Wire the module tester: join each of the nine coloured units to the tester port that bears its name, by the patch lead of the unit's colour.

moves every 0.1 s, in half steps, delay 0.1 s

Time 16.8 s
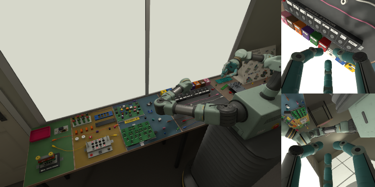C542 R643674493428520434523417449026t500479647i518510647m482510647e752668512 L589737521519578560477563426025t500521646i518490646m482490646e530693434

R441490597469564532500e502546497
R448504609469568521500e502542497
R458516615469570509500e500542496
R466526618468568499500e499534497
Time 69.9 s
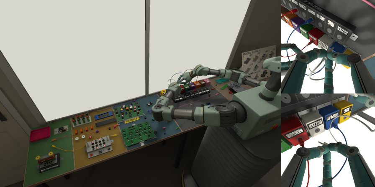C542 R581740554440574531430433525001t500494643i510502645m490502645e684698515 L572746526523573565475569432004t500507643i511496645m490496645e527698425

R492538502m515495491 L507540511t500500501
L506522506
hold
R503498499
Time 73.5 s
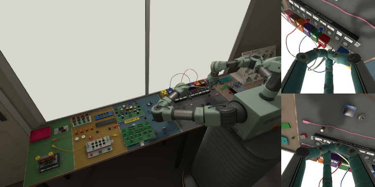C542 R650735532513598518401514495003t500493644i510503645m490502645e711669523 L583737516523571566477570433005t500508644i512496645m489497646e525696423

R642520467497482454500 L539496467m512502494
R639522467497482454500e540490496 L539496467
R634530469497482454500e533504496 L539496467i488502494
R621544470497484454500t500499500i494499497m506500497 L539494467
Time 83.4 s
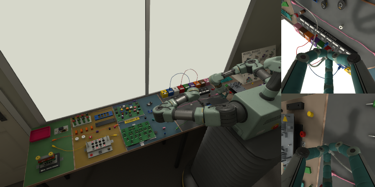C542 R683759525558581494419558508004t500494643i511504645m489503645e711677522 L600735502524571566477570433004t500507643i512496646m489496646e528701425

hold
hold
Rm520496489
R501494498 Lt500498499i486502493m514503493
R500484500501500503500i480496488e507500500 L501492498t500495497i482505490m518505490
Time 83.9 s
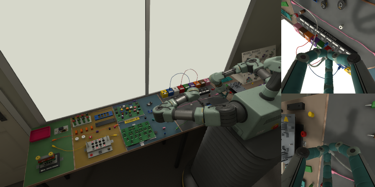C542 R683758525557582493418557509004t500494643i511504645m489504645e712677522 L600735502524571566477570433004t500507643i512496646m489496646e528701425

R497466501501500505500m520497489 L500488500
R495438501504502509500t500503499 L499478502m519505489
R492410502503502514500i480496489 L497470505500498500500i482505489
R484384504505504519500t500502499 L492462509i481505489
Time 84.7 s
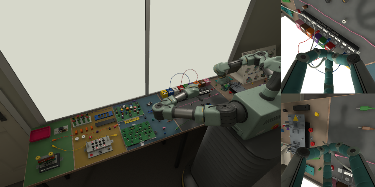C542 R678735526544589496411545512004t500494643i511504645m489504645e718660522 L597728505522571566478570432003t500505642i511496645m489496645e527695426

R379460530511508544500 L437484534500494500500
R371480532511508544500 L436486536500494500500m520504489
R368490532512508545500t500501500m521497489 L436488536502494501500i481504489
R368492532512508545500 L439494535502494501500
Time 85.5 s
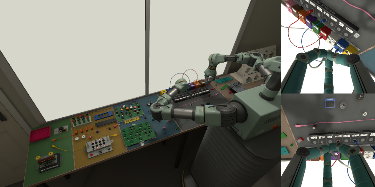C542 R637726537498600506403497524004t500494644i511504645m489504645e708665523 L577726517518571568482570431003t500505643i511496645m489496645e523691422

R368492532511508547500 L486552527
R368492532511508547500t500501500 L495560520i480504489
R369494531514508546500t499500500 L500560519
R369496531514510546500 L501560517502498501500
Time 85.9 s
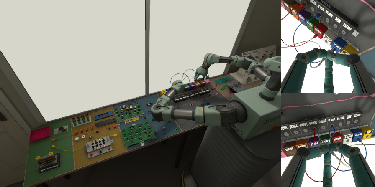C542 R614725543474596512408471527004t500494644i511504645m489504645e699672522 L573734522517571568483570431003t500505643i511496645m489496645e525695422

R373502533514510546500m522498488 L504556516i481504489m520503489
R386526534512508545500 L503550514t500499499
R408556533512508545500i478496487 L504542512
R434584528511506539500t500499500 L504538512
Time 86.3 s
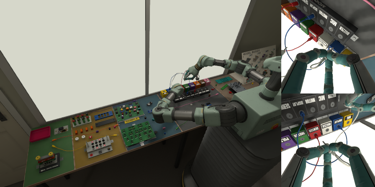C542 R592725549452585521420448529004t500493644i511504645m489504645e689681520 L573744525517571569484570431003t500505643i511496645m490496645e528701424

R457596525510506534500 L507536511
R472592518507504523500 L505534510
R478584513505502515500 L506530509
R481566507t500500501 L505524508t500499500
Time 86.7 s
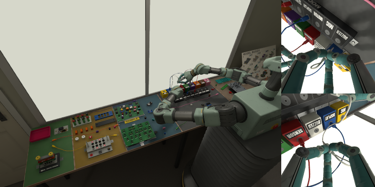C542 R582739554437573526433432528005t500493644i511504645m489504645e686696516 L573751527516571569484571431003t500506642i511496645m490496645e530705425

R486552503m522497488 L504516505i480503489
R492530502 L503508502
hold
hold
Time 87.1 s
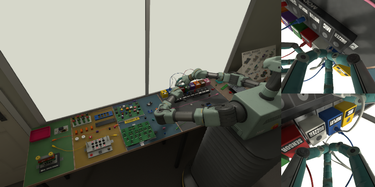C542 R579749556435571527434430528004t500493644i511504645m489504645e683702512 L573755528516571569484571431003t500506643i511496645m489496645e531707426

hold
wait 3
R505496496
hold
hold
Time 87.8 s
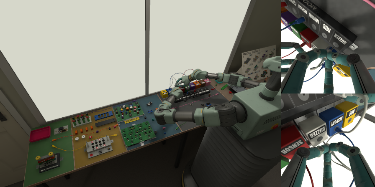C542 R579749556435571528435430528004t500493644i511504645m489504645e682702512 L573755528516571569484571431003t500506643i511496645m489496645e531707426

R504496498
Lt499500500
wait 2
R505500496 L504502498497500501500
R507504492502502501500 L505506496
R508508491 L506508494
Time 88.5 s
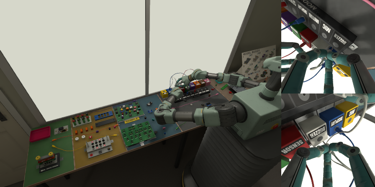C542 R579749556435571528435430528004t500493644i511504645m489504645e683702512 L573755528516571568484570431003t500506643i511496645m489496645e531707426

R510508492 L507510492m520502489
R505506496 L505508496
R503504499 L502506501
R500504504 L499502506
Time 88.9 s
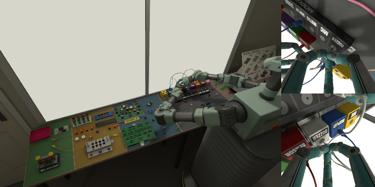C542 R580751555435571529435429528004t500493644i511504645m489504645e684704512 L574757527516572568484570430003t500506643i511496645m490496645e531708425

R500502504 L499502506
R499504502 L502504504
R501506498 L503506499m521502489
R502508497 L504508498t500501501
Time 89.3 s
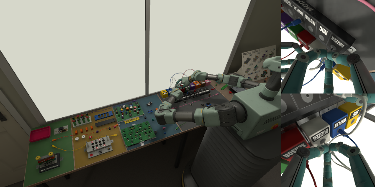C542 R579752556435571529435429528004t500493644i511504645m489504645e683704511 L573758529516572568483570430003t500506643i511496645m490496645e532708426

R505508496 L502508497
L503508499
R504504498
hold
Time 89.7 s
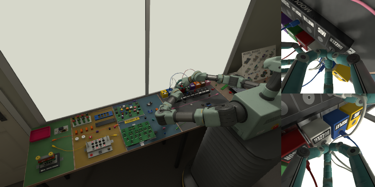C542 R579753556435570529435429528004t500493644i511504645m489505645e682705511 L574759528516572568484570430003t500507643i511496645m490496645e532709426

hold
Lm520503489
Ri478497488 Li479503489
R502502497i477496487m523496487 L504502498t500496498i475506484m526507483
R502508497i477496486m523496486 L504508498t500495497i474506483m527507482
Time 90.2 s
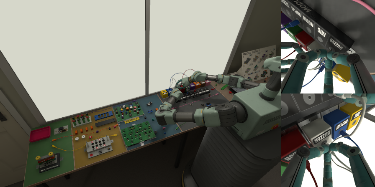C542 R579754556435570529435429528004t500493644i511505645m489505645e682705511 L574760528516572568484570430003t500506643i511496645m490496645e532709426

R502512497 L504512498m526507483
R503512499 L503512499t500497498i475505484m525506484
R503508499i476496486 Lt500496498i474506483m526506483
R503502499t500501500m524495486 L503502499497500501500i473507483m527507483
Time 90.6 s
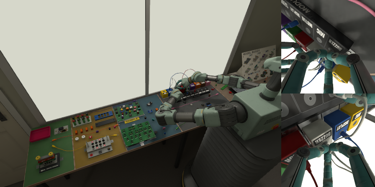C542 R579755556435570529435429527004t500493644i511505645m489505645e682706511 L574760528516571568484570431002t500505642i511495645m490496645e533710426

R503498499i488496494m512497494 L503500499t500498499i486505493m514505493
Rt500499500i500499500m501500500 L503498499t500501500i500501500m500501500
Rt500498500i501501500m499501500 Lt500502500i501499500m499499500
Rt500497500i502502500m498501500 Lt500503500i502498500m498498500
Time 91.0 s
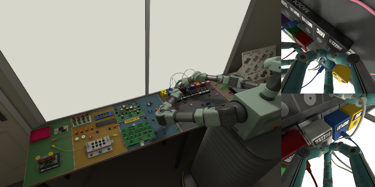C542 R579754556435570529435429528006t500493644i512505646m488505646e682706511 L573760529516572568484569430004t500506643i512495646m489496646e533710426

Rt500496500i502502499m497502499 Lt500503500i502498499m498498499
Rm498501500
Rt500498500m498501500
Rm501500500
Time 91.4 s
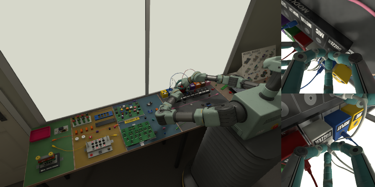C542 R579755556435571528435429528012t500489644i514507645m486507645e682706511 L573761529516572567484569430010t500509643i514494645m487494645e533710426

R504488498t500496501i500501501m500501501 L503488499t500504502i500499501m499499501
R501474498t500495502m499501501 L504474500t500506503m499498501
R501466498t500495502i501501501 L503466502t500507503i501498501
R501468498i501501501m499501501 L503468502t500505502i501499501m499498501
R501478498t500498501 L502478501t500504501i501499501
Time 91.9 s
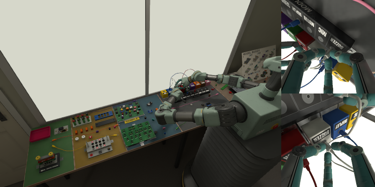C542 R579752556435571529435429528017t500484646i515508646m485508646e682704511 L574758529516572567483569430015t500514645i515492646m486492646e532708427

Lt500502501
hold
Rt500499500
Rt500505500i495498500m505498500 Lt500495500i495502500m504502500
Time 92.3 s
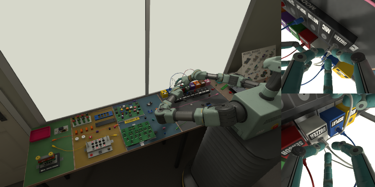C542 R579750556435571529435429528019t500483647i516508647m485508647e682703512 L574756529516572567484569430019t500518646i516492647m485491646e532707427

hold
Rt500505500m505497500 Lt500495500
Rt500505500i495497500m505497500 Lt500495500i495503500m504503500
Rt500500499i495497500m505497500 Lt500495500i496503500m504503500
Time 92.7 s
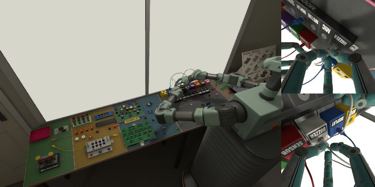C542 R579750556435571529435429528010t500487647i511507647m489506647e682703512 L574756529516572567483569430010t500513647i512493647m488493646e532707427

Rt500499500m505497500 Lt500501500i495503500m504503500
R504496498i499499499 Lt500502500i495503500m505502500
Rt500510496i488493492m512494492 Li499500500m505503500
Rt500519490i478487483m522488483 Lt500498499i497501498m502501498
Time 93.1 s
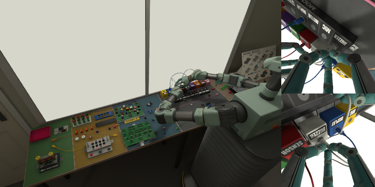C542 R579750556435571529435429528006t500487647i510505648m492504648e682703512 L574756529516572567483569430005t500512647i508496648m491495648e532707427

Rt500521488i474486480m524487480 Lt500492497i491505494m509504494
R502500497t500514492i478489485m520489485 L504502498
R502504497t500509496i485493491m514493490 L502506497m508504496
R505508496t500504498i490496495m509496494 L501508494
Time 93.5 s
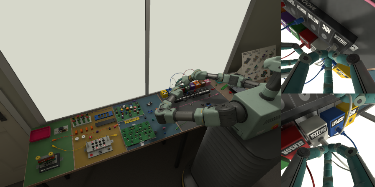C542 R579750556435571529435429528000t500493644i507503645m494503646e682703512 L574756529516572567483569430001t500508645i508496647m492496647e532707427

R509510496t500501500i494498497m506497497 L501510491
R512514496 L501516491
R511520497t500502499 L501522491
R507524497i493496496m507496496 L501530494i490506495m509505495
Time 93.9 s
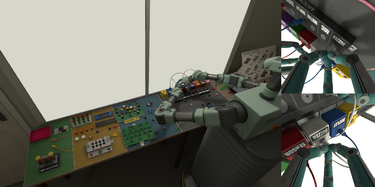C542 R580751556435570529435429528000t500493645i508504646m494504646e683704512 L574756528516572568484570430001t500507645i508495647m492495647e532708426

R505530496t500504498i491495495m508494495 L501534494t500497498i489507494m510506494
R505528496t500504498i490494495m509494494 L502526497t500498499i492505496m507505496
R504526498t500505498i489493494m510493494 L502526497
Rt500505497i489492493m512491492
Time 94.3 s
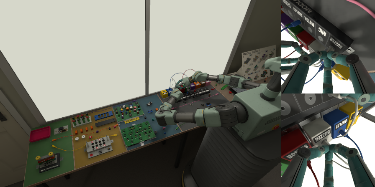C542 R580753555434569529436428527000t500494644i507506646m493507647e684706511 L573758527516571569484571431001t500506645i506494647m492494647e532709425

Rt500502499i491493495m509492494
Rt500498501i497496498m504495498 L502524501
hold
R501522498t500498501
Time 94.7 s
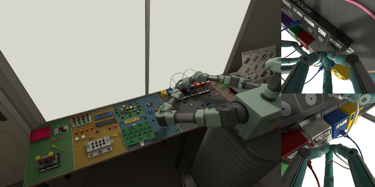C542 R581753555434569529436428527002t500494645i507507646m493507647e683706511 L573758527516571569484571431001t500506645i506494647m492493647e532709425

R501514498t500501499i494493496m507493495 L502516501
R501508498 L502510501i493507496
R501502498t500498500i498495498m503495497 L502506501t500503500i498504497m503504497
R501500498t500490502i506500500m495500499 L503502499t500510501i506499499m496499499
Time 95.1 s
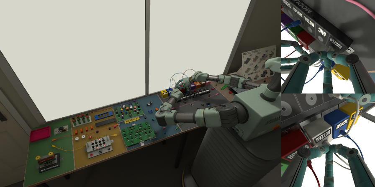C542 R580753555434570529436428527002t500494644i507507646m493507647e684706511 L573758527516571569484570431000t500506645i506494647m492494647e532709425

R502498497t500486502i511504500m490503500 L501500498t500514502i511495500m490495500
R504496498t500488502i512504501m489504501 Li512495501m489495501
R502490497i511504501m490504501 L504492498i511495501m489495501e497490505
R505486496i505502501m496502500 L503488495i505498501m495498500
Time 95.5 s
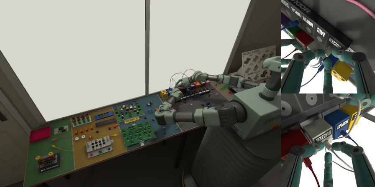C542 R580753556435571528435429528022t500480647i516510646m484509646e684706511 L573759528516572567484569430022t500520647i516490646m484490647e532709425

R512480491t500499500i501501500 L503480488i501500500m499500500
R523472488i499500500 L500474481
R535456484499500497500 L495460469
R547440480500498496500 L493446458497500501500
